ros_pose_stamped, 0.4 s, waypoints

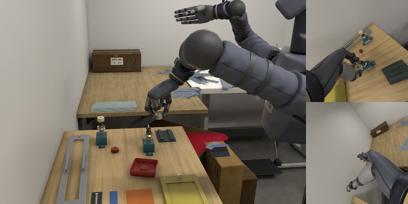R 463 -292 462, 91 37 -17, 37 -93 -4, 96, tips 15 -12 123, 21 106 124, 4 106 125, -13 107 122, -28 104 102. L 500 39 137, 0 0 -100, -95 -33 0, 17, tips 16 -30 124, 24 -62 125, 5 -62 125, -10 -42 56, -22 -42 51. Base. Camera 345 1055 545, 16 -93 -33, -98 -17 1
right_pose: {position: {x: 0.4626, y: -0.2917, z: 0.4615}, orientation: {x: -0.755, y: -0.129, z: -0.629, w: 0.136}}
right_gripper: {position: 0.0960}
right_thumb: {thumb_x: 0.0149, thumb_y: -0.0120, thumb_z: 0.1231}
right_index: {index_x: 0.0211, index_y: 0.1056, index_z: 0.1242}
right_middle: {middle_x: 0.0039, middle_y: 0.1063, middle_z: 0.1253}
right_ring: {ring_x: -0.0125, ring_y: 0.1067, ring_z: 0.1216}
right_little: {little_x: -0.0282, little_y: 0.1044, little_z: 0.1022}
left_pose: {position: {x: 0.4999, y: 0.0386, z: 0.1370}, orientation: {x: 0.814, y: -0.580, z: -0.001, w: 0.002}}
left_gripper: {position: 0.0173}
left_thumb: {thumb_x: 0.0156, thumb_y: -0.0298, thumb_z: 0.1239}
left_index: {index_x: 0.0241, index_y: -0.0621, index_z: 0.1250}
left_middle: {middle_x: 0.0054, middle_y: -0.0619, middle_z: 0.1246}
left_ring: {ring_x: -0.0103, ring_y: -0.0421, ring_z: 0.0562}
left_little: {little_x: -0.0220, little_y: -0.0419, little_z: 0.0509}
base: {forward: 0.0000, left: 0.0000, turn_left: 0.000}

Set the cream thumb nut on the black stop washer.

right_pose: {position: {x: 0.4624, y: -0.2919, z: 0.4616}, orientation: {x: -0.754, y: -0.129, z: -0.629, w: 0.137}}
left_pose: {position: {x: 0.5322, y: 0.0516, z: 0.1256}, orientation: {x: 0.868, y: -0.497, z: -0.001, w: 0.001}}
left_gripper: {position: 0.0030}
left_thumb: {thumb_x: 0.0168, thumb_y: -0.0487, thumb_z: 0.1178}
left_index: {index_x: 0.0224, index_y: -0.0524, index_z: 0.1220}
left_middle: {middle_x: 0.0061, middle_y: -0.0536, middle_z: 0.1208}
left_ring: {ring_x: -0.0106, ring_y: -0.0424, ring_z: 0.0560}
left_little: {little_x: -0.0214, little_y: -0.0411, little_z: 0.0514}
base: {forward: -0.0001, left: 0.0000, turn_left: -0.001}
